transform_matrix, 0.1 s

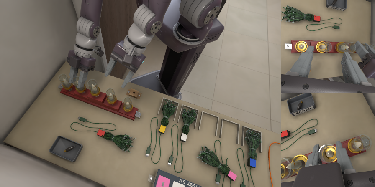R 529 146 134, 50 36 -78, 58 -82 0, 33. L 387 249 228, 51 9 -86, 57 -78 26, 60. Base. Camera 469 562 707, -25 -41 -88, -91 41 6
right matrix: 0.640 0.579 0.505 0.529 0.453 -0.815 0.360 0.146 0.620 -0.002 -0.785 0.134; gripper: 0.033
left matrix: 0.642 0.574 0.508 0.387 0.622 -0.777 0.093 0.249 0.448 0.257 -0.856 0.228; gripper: 0.060
base: 0.000 0.000 0.000

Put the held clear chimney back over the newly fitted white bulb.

right matrix: 0.642 0.579 0.503 0.529 0.454 -0.815 0.359 0.146 0.618 -0.002 -0.786 0.134; gripper: 0.047
left matrix: 0.642 0.574 0.508 0.388 0.622 -0.777 0.093 0.249 0.448 0.257 -0.856 0.228
